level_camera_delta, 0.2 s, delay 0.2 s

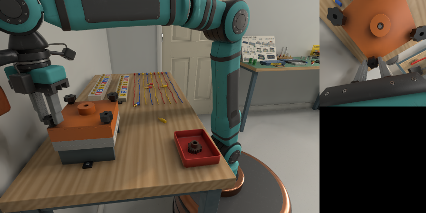R -260 205 355, 0 100 0, 97 0 -26, 30. Camera 349, 0 45 89, 100 1 0

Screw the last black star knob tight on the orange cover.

R499500499500417500511
